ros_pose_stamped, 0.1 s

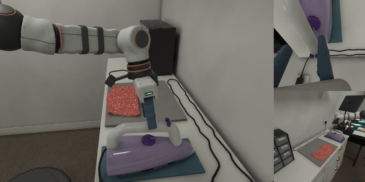R 308 -604 160, -4 -24 -97, 68 71 -21, 62. Camera -26 -838 459, 68 55 -48, 62 -78 -1
pose: {position: {x: 0.3081, y: -0.6042, z: 0.1596}, orientation: {x: 0.364, y: 0.923, z: -0.121, w: 0.024}}
gripper: {position: 0.0624}

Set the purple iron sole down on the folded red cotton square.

pose: {position: {x: 0.3053, y: -0.6114, z: 0.1335}, orientation: {x: 0.370, y: 0.920, z: -0.124, w: 0.024}}
